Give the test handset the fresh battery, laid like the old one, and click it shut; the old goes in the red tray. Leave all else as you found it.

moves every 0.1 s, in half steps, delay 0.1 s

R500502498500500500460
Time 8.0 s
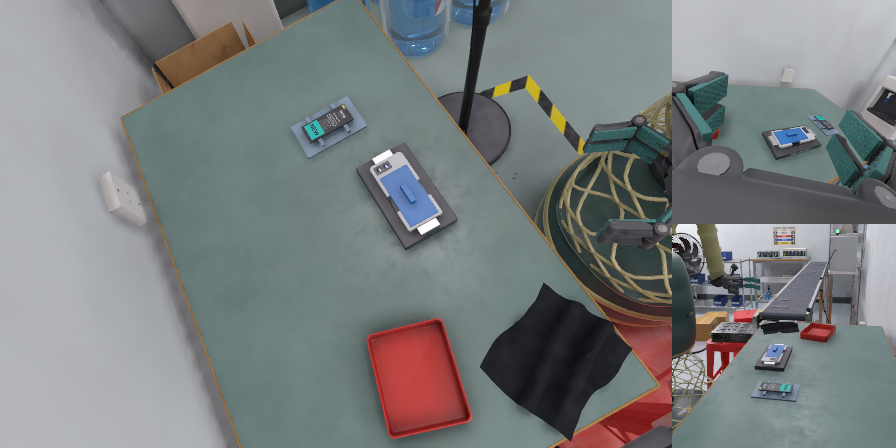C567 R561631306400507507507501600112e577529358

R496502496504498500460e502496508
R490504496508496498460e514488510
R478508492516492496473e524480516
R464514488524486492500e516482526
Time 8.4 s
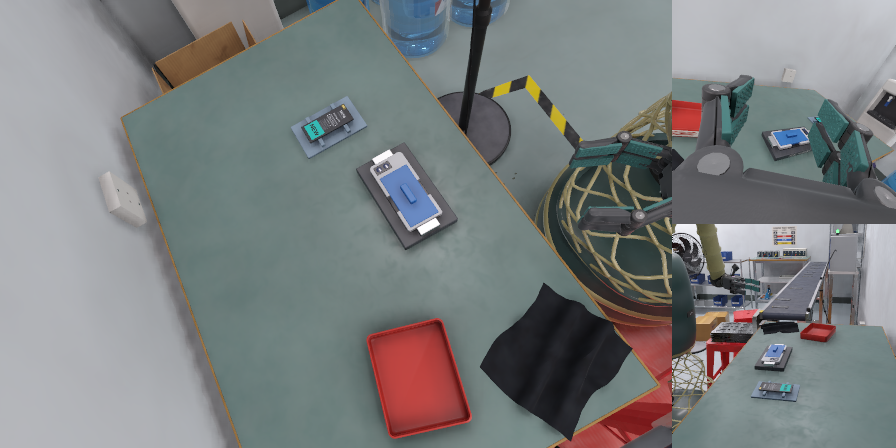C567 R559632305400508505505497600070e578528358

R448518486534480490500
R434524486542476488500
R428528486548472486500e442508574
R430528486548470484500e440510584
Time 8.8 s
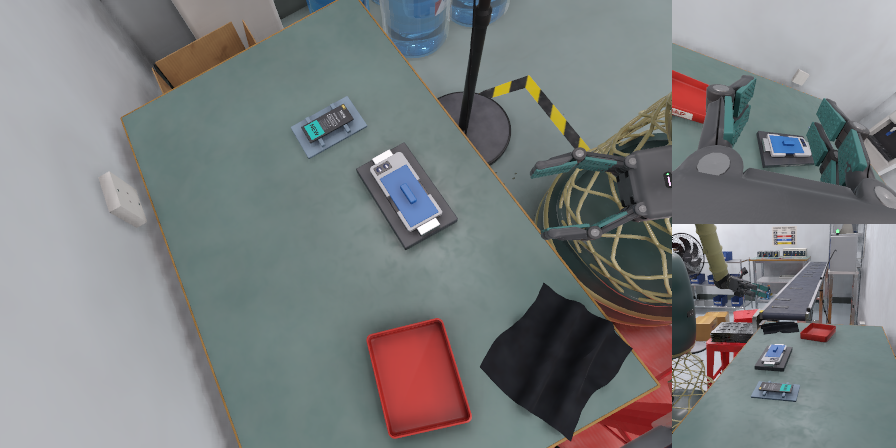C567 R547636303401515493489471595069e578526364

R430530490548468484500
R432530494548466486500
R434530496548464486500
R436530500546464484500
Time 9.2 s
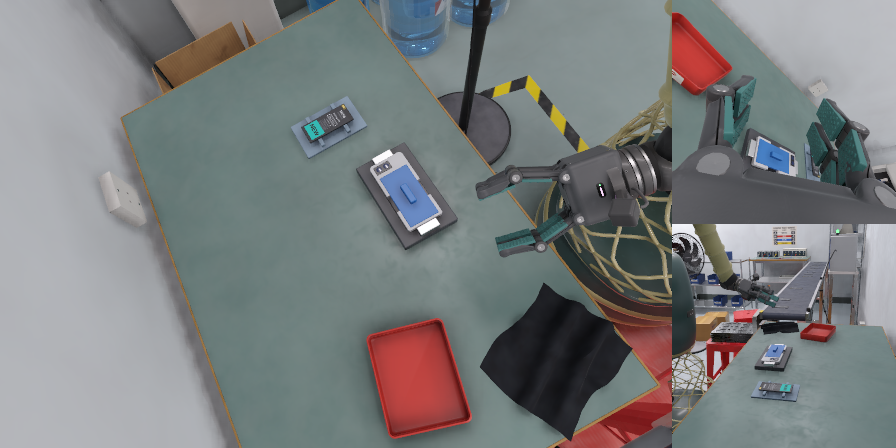C567 R532642301407530479465442574069e569528379

R438530504546464484500
R442530506544462484500
R444530510542462484500
R444532514542460484500
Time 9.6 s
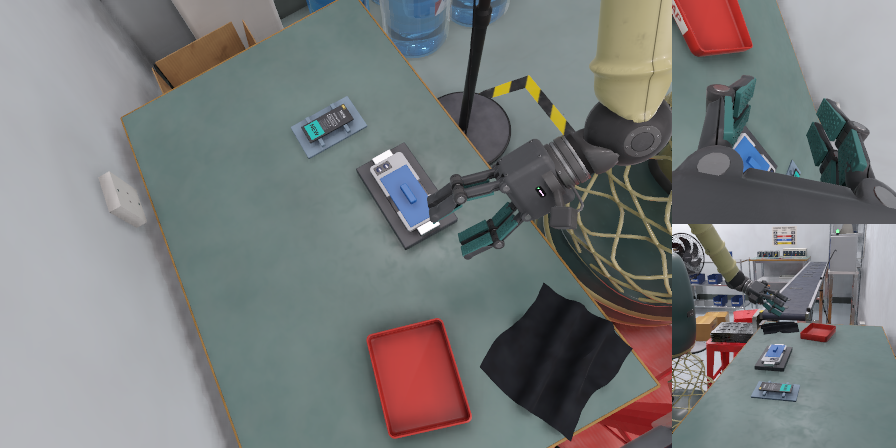C567 R519649302418548469443428539069e565528394

R448532518540458484500e512494548
R452532520536456482500e526484524
R454532526532456480500e538476500
R456534532530454480500e542476476
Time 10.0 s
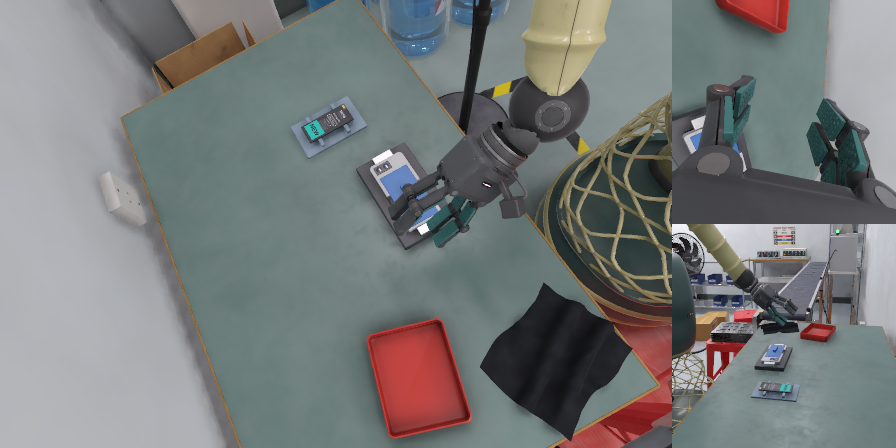C567 R508656306436567462428430498069e568526402

R464530534524454476500e542478460
R472524538516458472500
R482516540506462466500e526490442
R494510542500470458500e506500456
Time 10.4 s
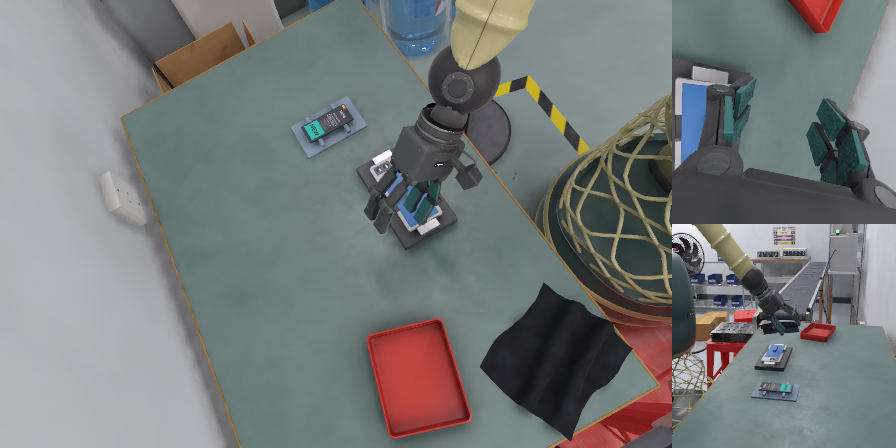C567 R500662314463582456423447464069e576521393

R502506544494478450500e480512486
R508504544488484446500e454524520
R512502538482488446500e436534548
R516502534476494446500e426540570
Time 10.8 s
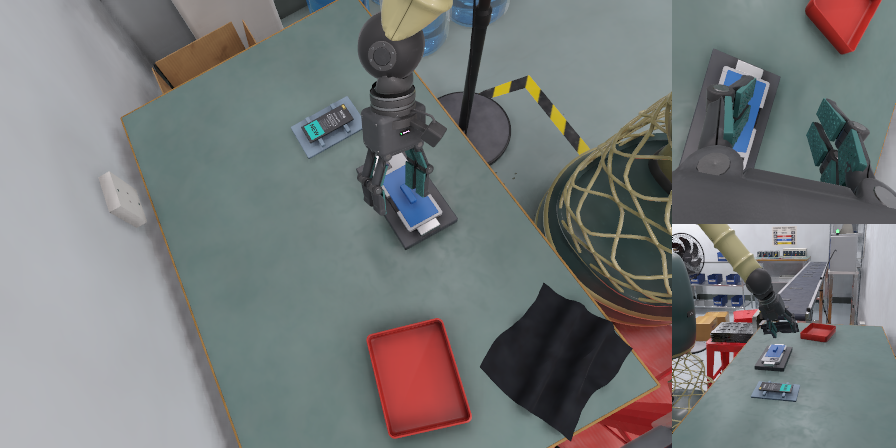C567 R501662324501585448416473453069e574523389

R518502532476496450500
R514504526478498456500
R512504518482500466500
R510502510488500476500
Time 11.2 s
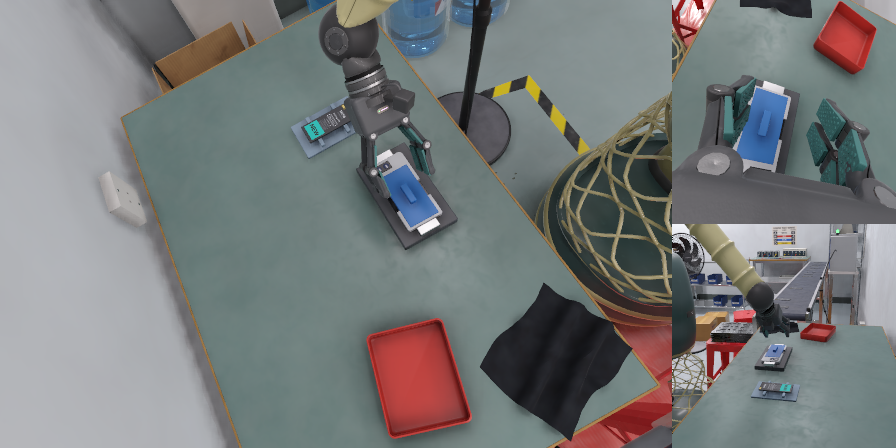C567 R503662331530570435411495454069e561531402

R506500504492500488500
R504502500
R502502498500500498500
R502500498
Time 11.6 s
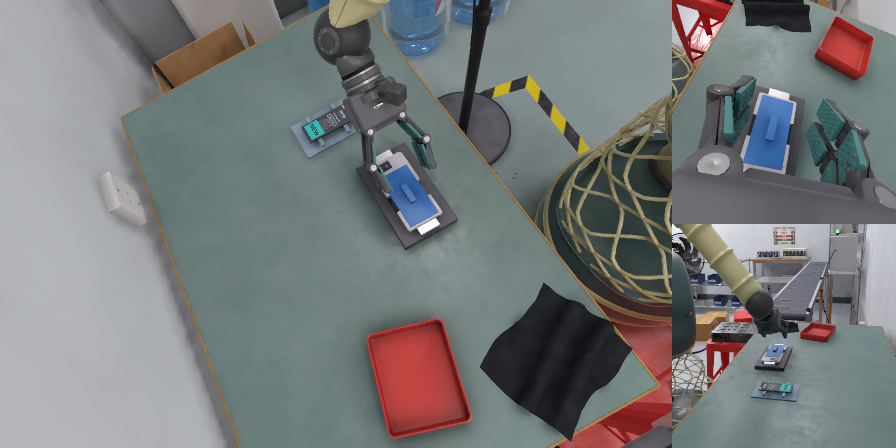C567 R504662332535564432411499454069e556535408

hold
hold
hold
R502502496
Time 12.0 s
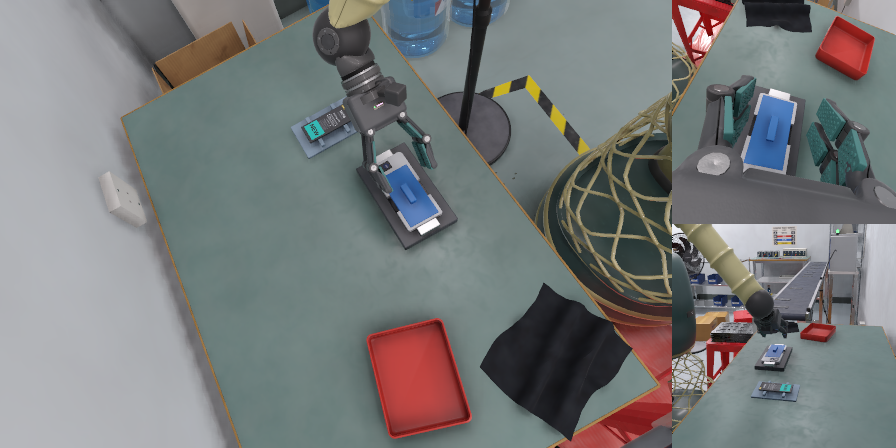C567 R504662332535565432411500454069e556535407

hold
hold
hold
R502504498500500500460
R502510498
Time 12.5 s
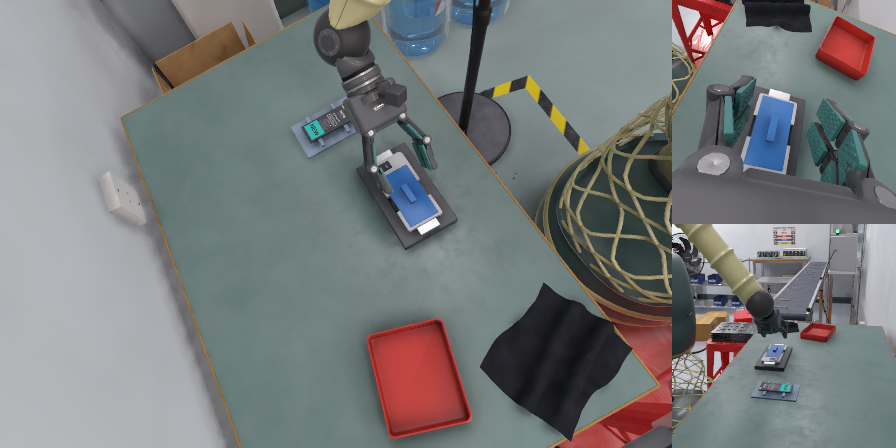C567 R504662332535565432411500454069e556535407

R502518496
R504526494
R504534494
R504538494500498500500
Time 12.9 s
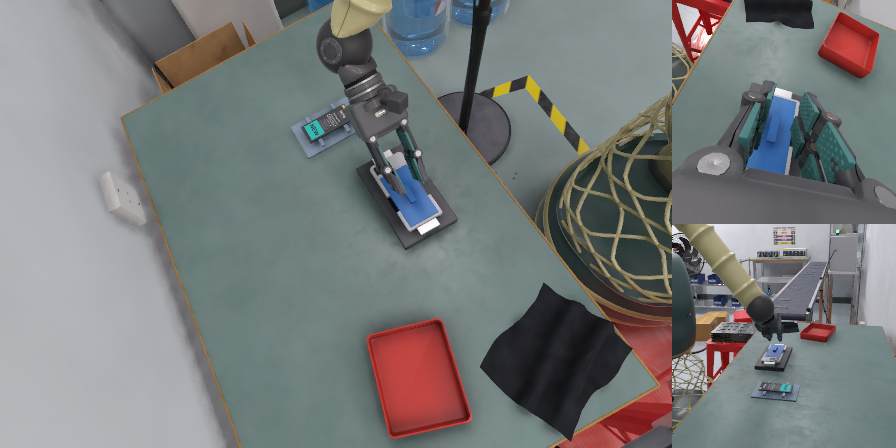C567 R505666331535564432411500454029e554537407

R504536494
R504532496
R502524498
R500518498
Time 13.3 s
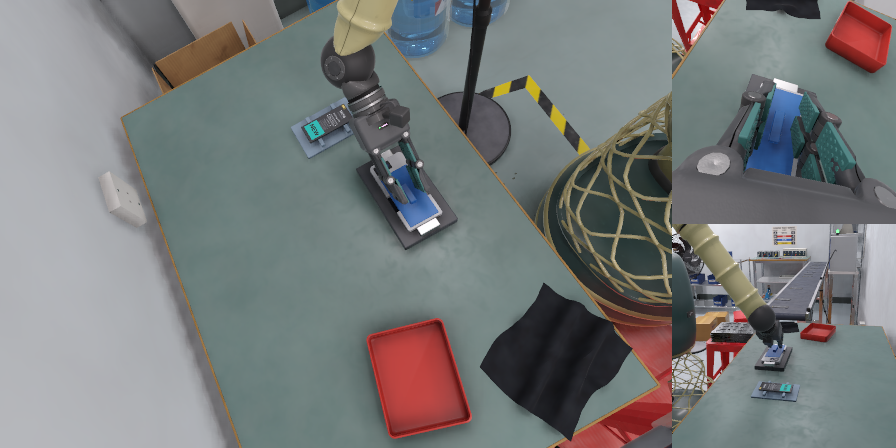C567 R506674330536564432412500453029e549541407

R500512498
hold
hold
R502500498500500500490
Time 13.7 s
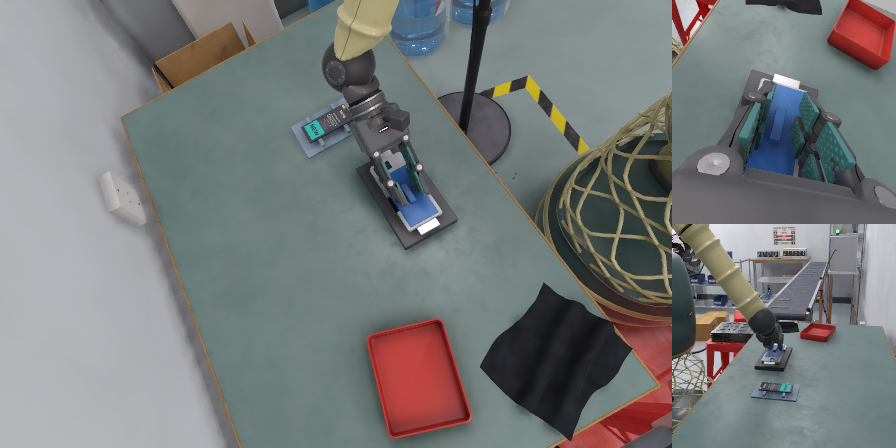C567 R505676330536564432412500453029e547542407

R502500498500500500470
hold
hold
hold
hold
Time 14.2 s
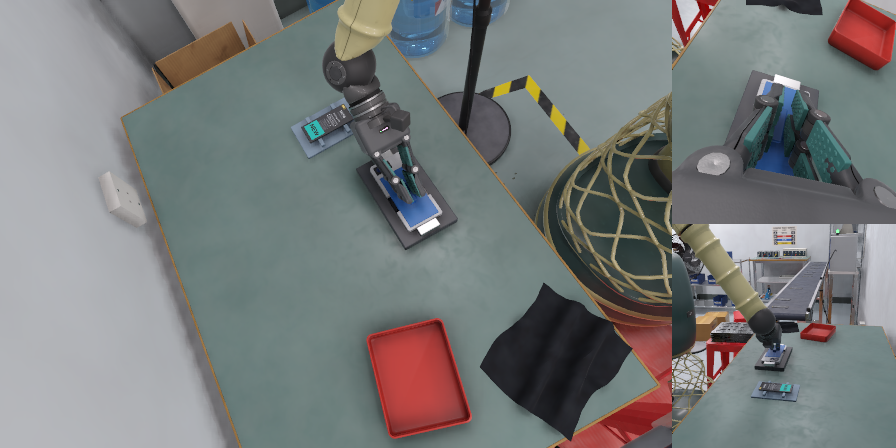C567 R506676330536564432412500453012e547542407

R500490498
R498478498
R492464494
R480462486
R450476472
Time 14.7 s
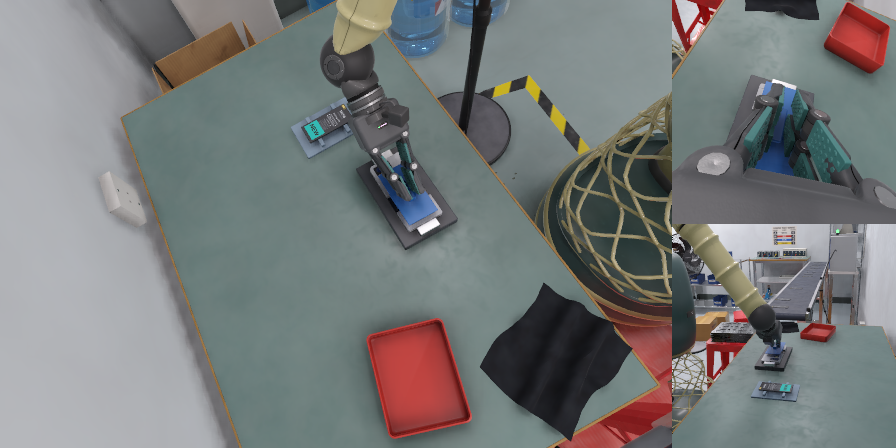C567 R505672330536564432412500453012e549540407

R426494460e466530462
R416508454e456542456
R420512456e456546462
R440522466
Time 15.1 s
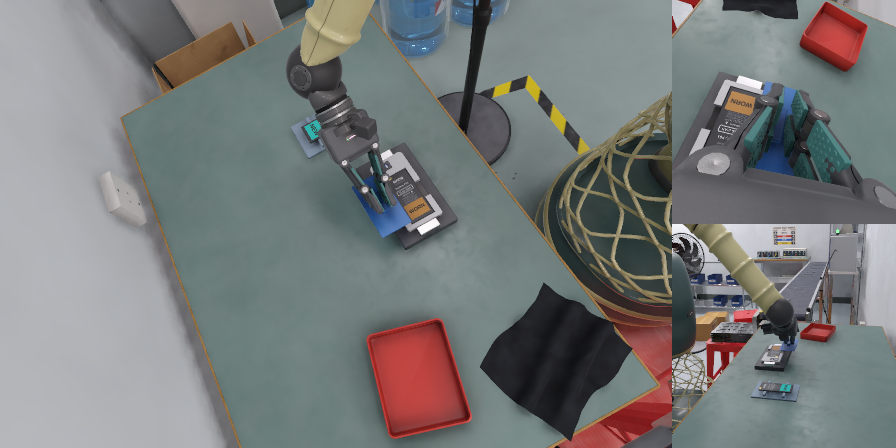C567 R491669322537564433412501452012e545544398

R460534476
R480548488
R494552496
R502542500
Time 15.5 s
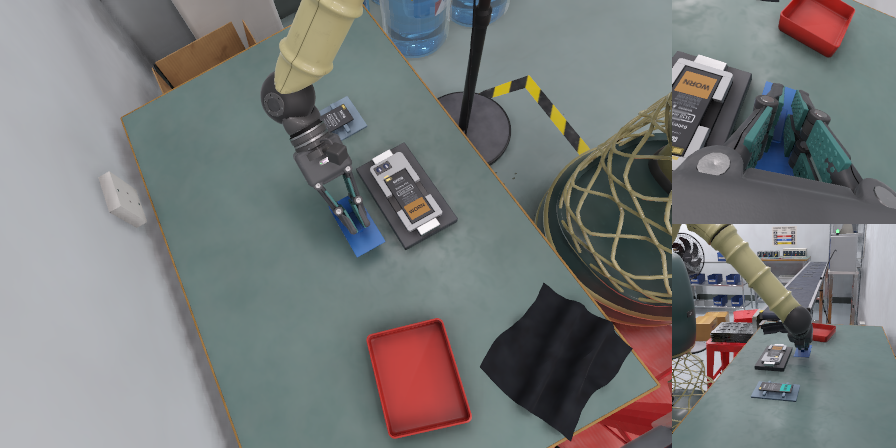C567 R481676317536564433412501453012e537553393

R502526498
R502514498
hold
hold
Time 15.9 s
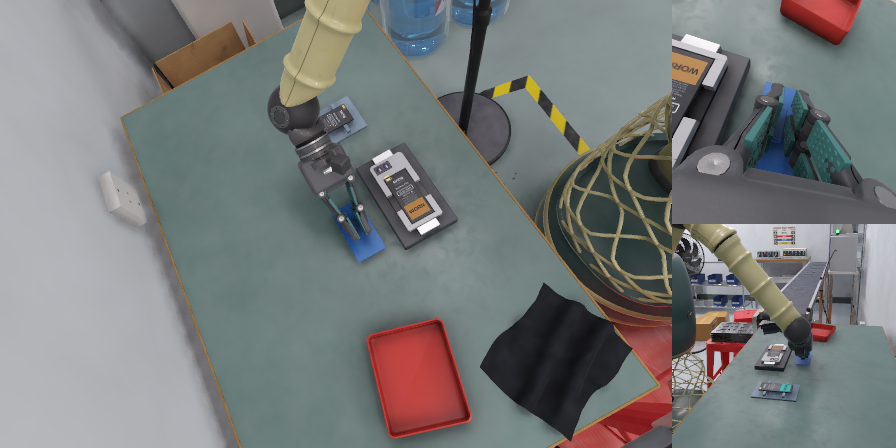C567 R481683317536564432412500453012e534557393

hold
hold
R502500500500500500520
hold
hold
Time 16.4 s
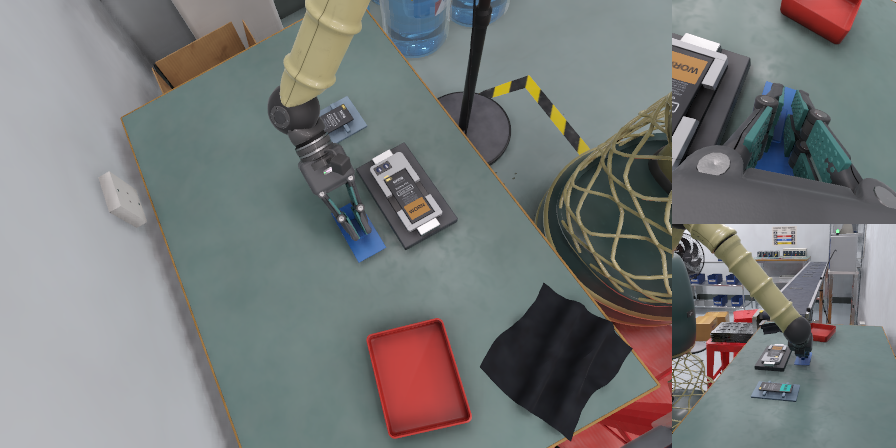C567 R481683317536564432412500453012e534557393

R500500498
hold
R502494498
R502486498
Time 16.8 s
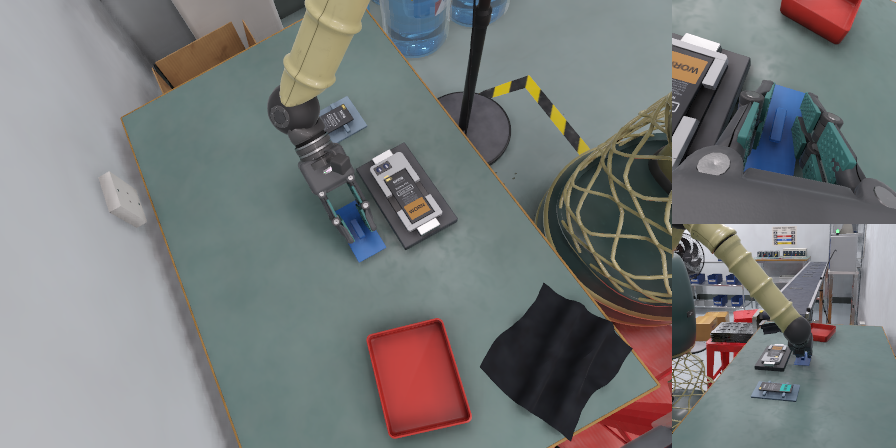C567 R481682317536564432412500453032e534557393

R502474498
R502464500
R508454502
R516450508500500500534
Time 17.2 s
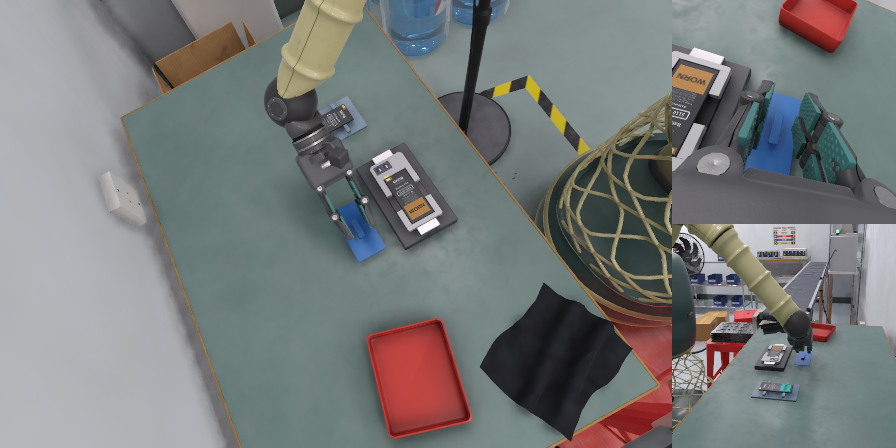C567 R482676317536564432412500453032e536554394

R536462518
R556476528e534462528
R572490534
R576498536
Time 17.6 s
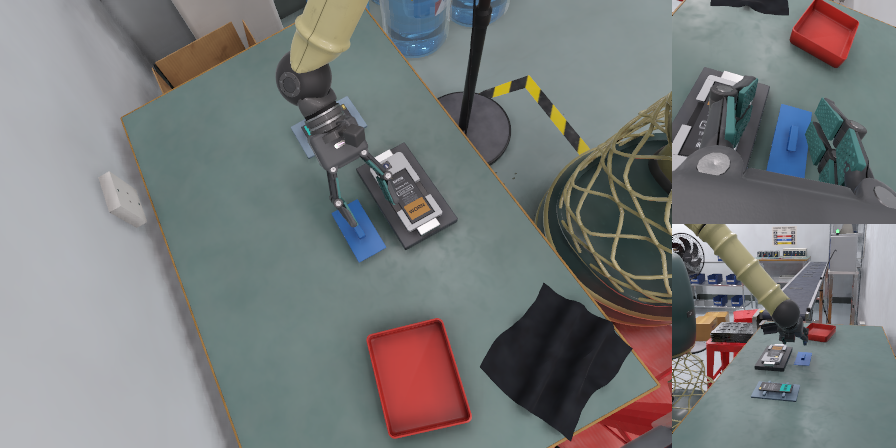C567 R490669322536564432411500454066e543546398

R568502534
R554502530
R538502518
R524502510
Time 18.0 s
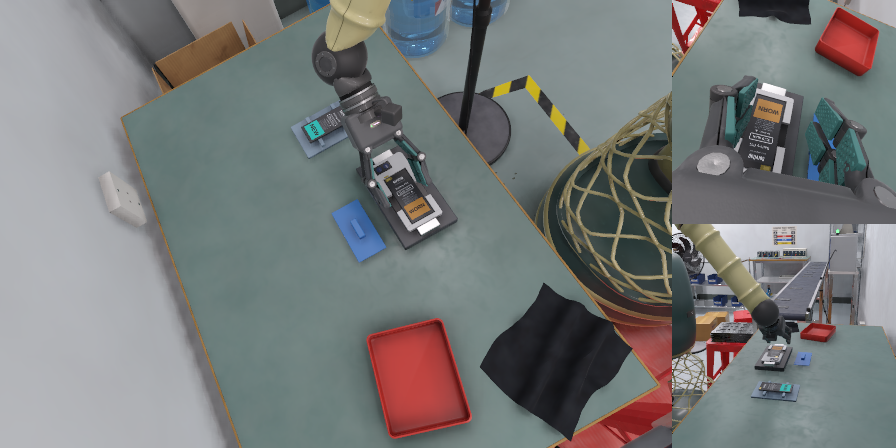C567 R504669329535564432411500454066e550540406

R510502504
R504502500
hold
hold
R500504498500500500496
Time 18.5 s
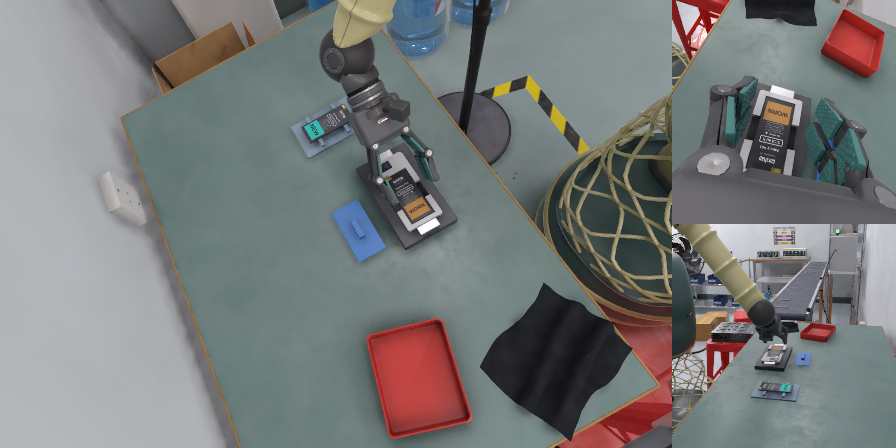C567 R506669330536564432412500453066e551539407

R500510500
R500520500
R502528500
R502530498
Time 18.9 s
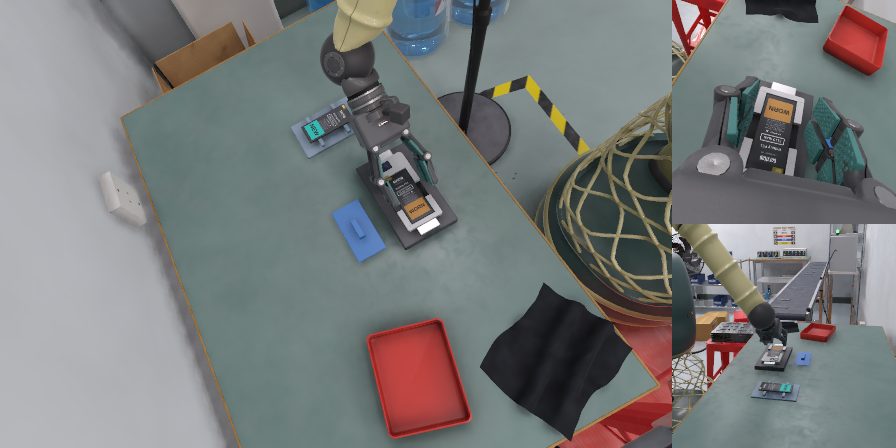C567 R506671330536564432412500453062e550540407

R500528498
R500524500
R502520500
R502512498
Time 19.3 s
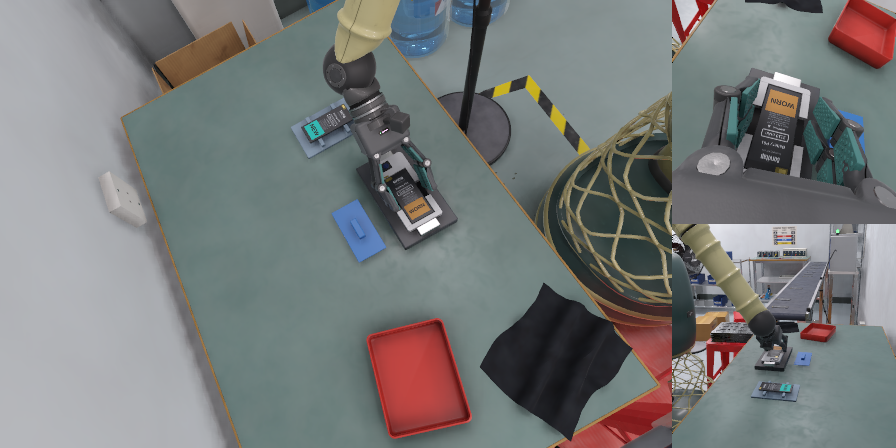C567 R505678330536564432412500453062e546543407

hold
hold
R500500500502500500478
hold
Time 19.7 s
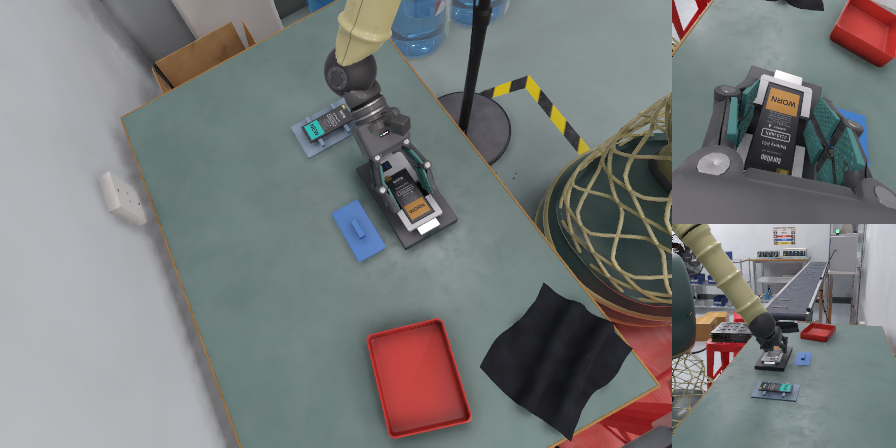C567 R506679330536564432412500453062e545544407

hold
hold
hold
R502500498500500502494
hold
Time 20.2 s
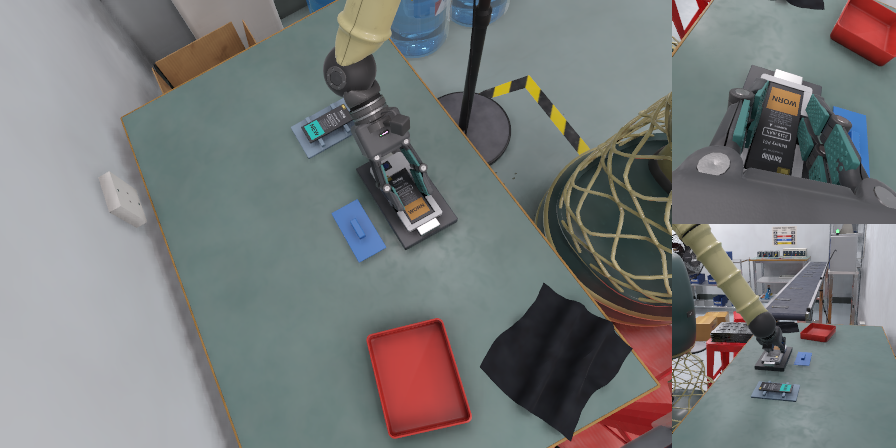C567 R505679330536564432412500453045e545544407

R502500498500500500500
hold
R500498500
R500486500
R500472498
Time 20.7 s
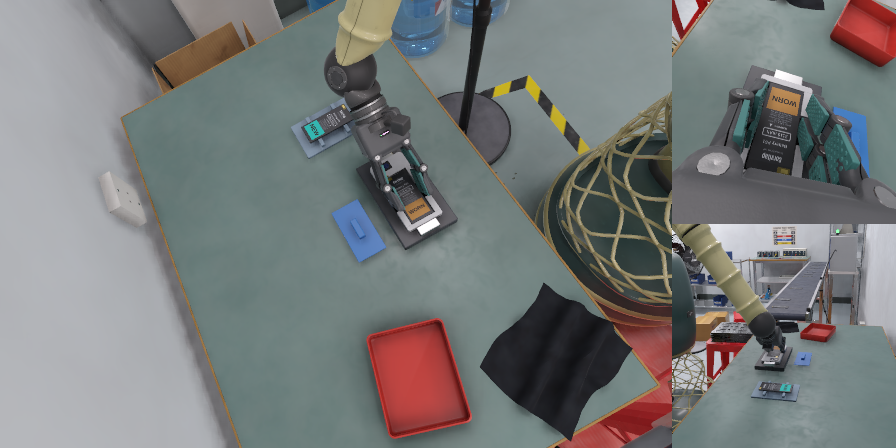C567 R506679330536564432412500453045e545544407

R502458490
R502454476500502500500
R500468448500506500500e514486474
R498486420500508500500
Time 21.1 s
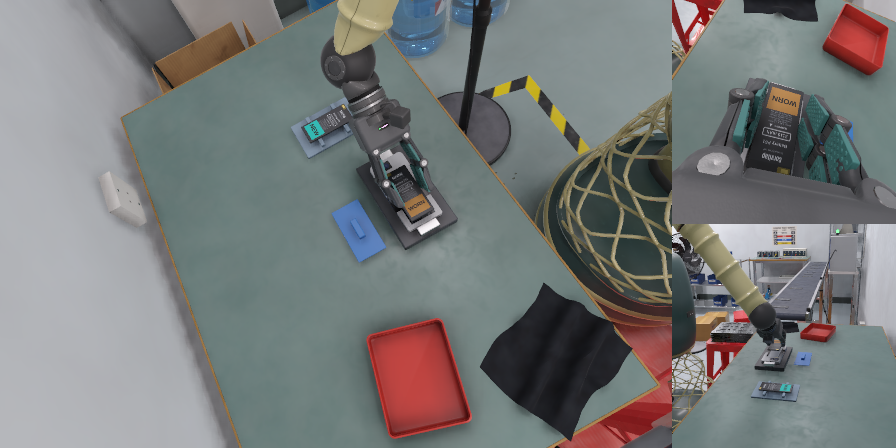C567 R506671328535564432411500454045e550539406

R500498404500508500500
R500500398498510500500
R498502396498512500500
R498502396500512500500
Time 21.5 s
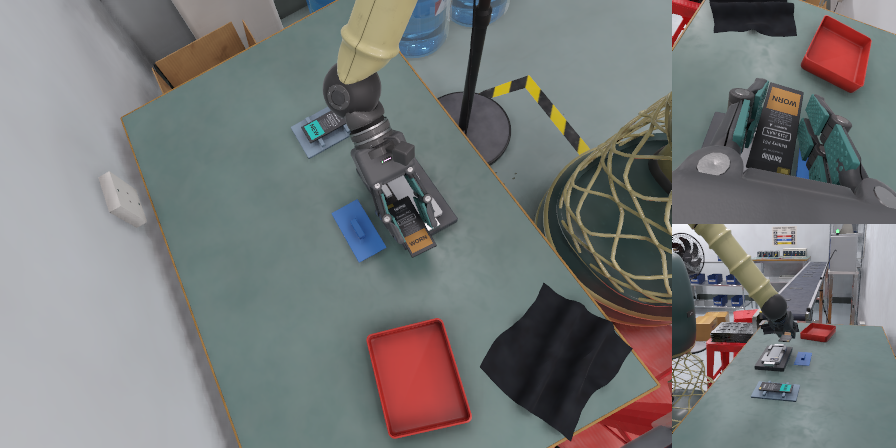C567 R505669309532564430409500459045e550540395

R498502396500510502500e496512442
R498500394498510502500e496512442
R498502396498512500500
R498502398500512500500
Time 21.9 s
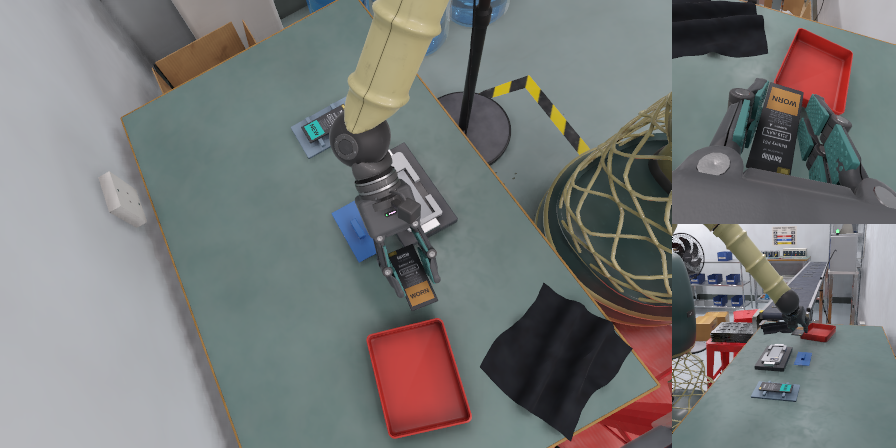C567 R505669287527564428406500466045e549542381

R498502396500510502500
R498502396498510502500
R498504402498510502500
R498506412500510500500e502520448
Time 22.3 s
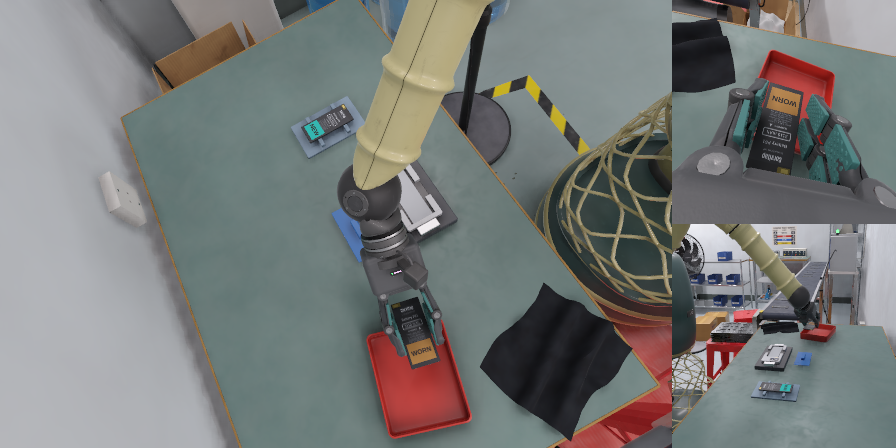C567 R505670265521565427404500472045e550545368

R498514440500508500500e496520464
R500524470e486520488
R498522492e482516504
R498516500e486510508
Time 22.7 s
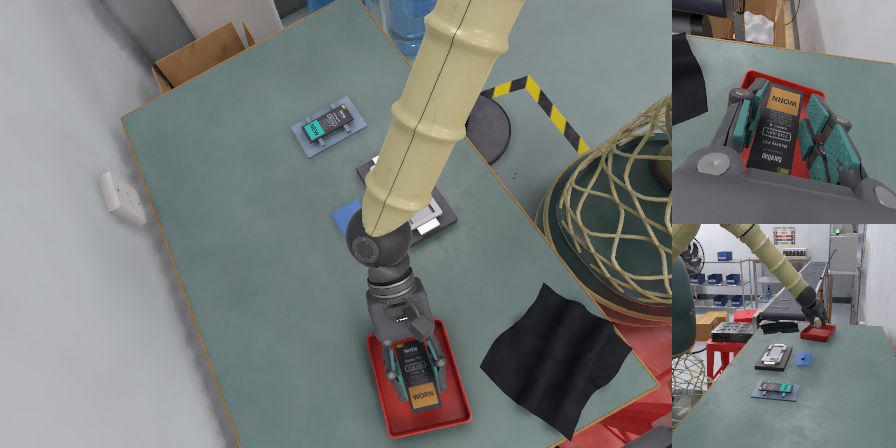C567 R505673252518565426403500477045e549550359

Re492506506
hold
hold
hold
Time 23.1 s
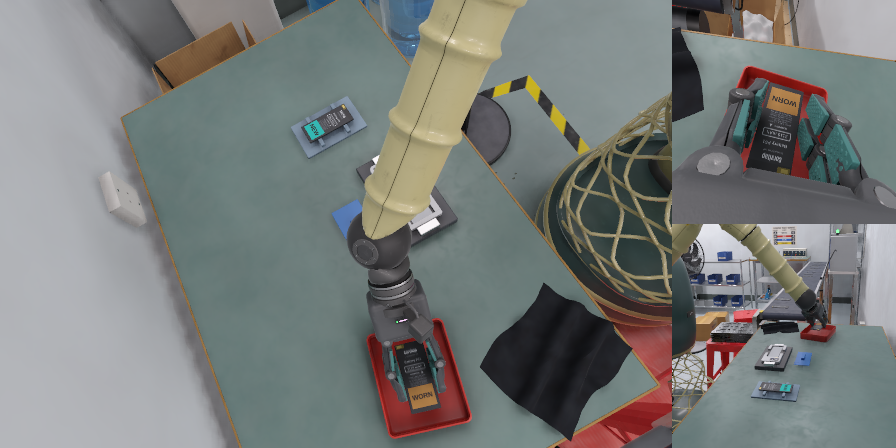C567 R504675252517564425403500477045e548551359

R500504498
R500510498
R502516498
R502522498
R500528498
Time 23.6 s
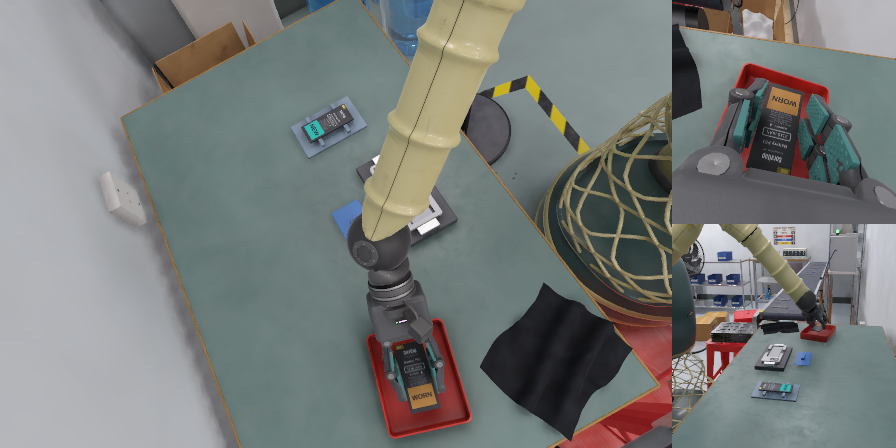C567 R504677252517564426403500477045e547552358

R500532500
R500530500
R500520500
hold
